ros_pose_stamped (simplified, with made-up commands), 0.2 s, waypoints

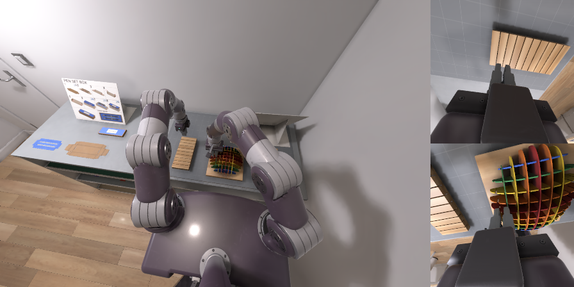R 431 76 103, -1 0 -100, -1 -100 0, 9. L 535 287 136, 1 1 -100, -100 1 -1, 8. Base. Camera 13 12 866, 54 8 -84, 15 -99 0
right_pose: {position: {x: 0.4307, y: 0.0756, z: 0.1031}, orientation: {x: 1.000, y: -0.007, z: -0.003, w: 0.002}}
right_gripper: {position: 0.0086}
left_pose: {position: {x: 0.5355, y: 0.2865, z: 0.1357}, orientation: {x: -0.705, y: 0.710, z: 0.002, w: 0.005}}
left_gripper: {position: 0.0082}
base: {forward: 0.0000, left: 0.0000, turn_left: 0.000}

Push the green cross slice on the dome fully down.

right_pose: {position: {x: 0.4299, y: 0.0754, z: 0.1013}, orientation: {x: 1.000, y: -0.007, z: -0.002, w: 0.002}}
right_gripper: {position: 0.0093}
left_pose: {position: {x: 0.5354, y: 0.2867, z: 0.1356}, orientation: {x: -0.705, y: 0.710, z: 0.002, w: 0.006}}
left_gripper: {position: 0.0091}
base: {forward: 0.0000, left: -0.0002, turn_left: 0.000}
